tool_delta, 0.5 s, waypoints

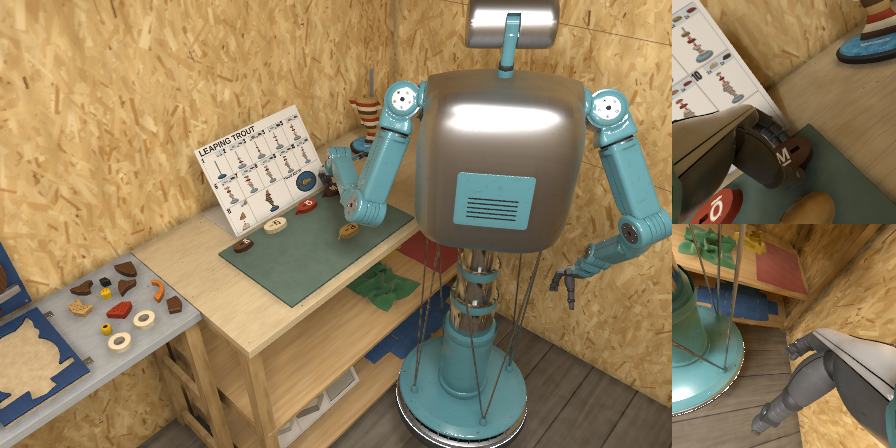R 669 1313 1286, -9 96 -26, -14 25 96, 96, tips 15 -12 123, 21 106 124, 4 106 125. L -56 1074 1622, 17 97 14, 64 0 -77, 45, tips 15 -17 124, 21 -76 125, 4 -77 125. Base. Camera 1950, -3 61 79, 100 5 0

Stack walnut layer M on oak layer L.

R500500500499501500500t500500500 L507500468500500500485t501494499i499503499m500503499 B500500500
